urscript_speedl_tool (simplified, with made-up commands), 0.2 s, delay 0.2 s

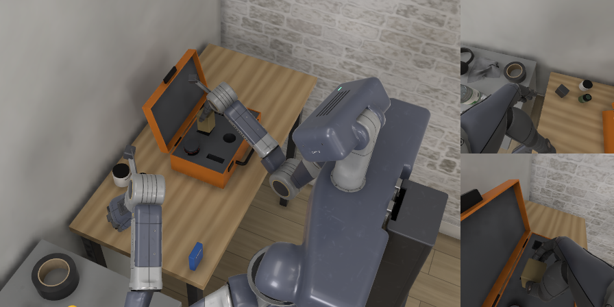R -61 1342 1283, -43 90 8, 43 12 90, 39, tips 15 17 124, 24 71 125, 6 71 125, -10 42 56, -22 41 51. L -212 1184 817, 28 81 52, 90 -40 14, 96, tips 15 12 123, 21 -106 124, 4 -106 125, -13 -107 122, -28 -104 102. Base. Camera 2324, 1 77 64, 100 -1 0

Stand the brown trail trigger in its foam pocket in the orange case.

right: speedl(in_tool([0.002, 0.015, 0.015, -0.01, 0.00, 0.03]), a=5)
right: rq_move(192)
right: set_thumb([0.000, 0.000, 0.000])
right: set_index([0.000, 0.000, 0.000])
right: set_middle([0.000, 0.000, 0.000])
right: set_ring([0.000, 0.000, 0.000])
right: set_little([0.000, 0.000, 0.000])
left: speedl(in_tool([0.000, 0.000, 0.000, 0.00, 0.00, 0.00]), a=5)
left: rq_move(0)
left: set_thumb([0.000, 0.000, 0.000])
left: set_index([0.000, 0.000, 0.000])
left: set_middle([0.000, 0.000, 0.000])
left: set_ring([0.000, 0.000, 0.000])
left: set_little([0.000, 0.000, 0.000])
set_base([0.000, 0.000, 0.00])
